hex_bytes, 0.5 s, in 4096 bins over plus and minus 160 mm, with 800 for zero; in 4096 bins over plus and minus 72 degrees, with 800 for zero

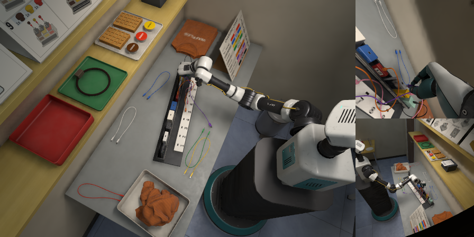R 60 1133 872, 2 93 37, -100 -1 9, 0, tips 14 38 125, 16 54 126, 7 45 63, -10 43 56, -22 42 51. Base. Camera 1352, 2 89 45, 100 -2 0

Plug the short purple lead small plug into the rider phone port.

7BA8A68927F277D828FF08097BF819800848818800800800800800800800800800800800800
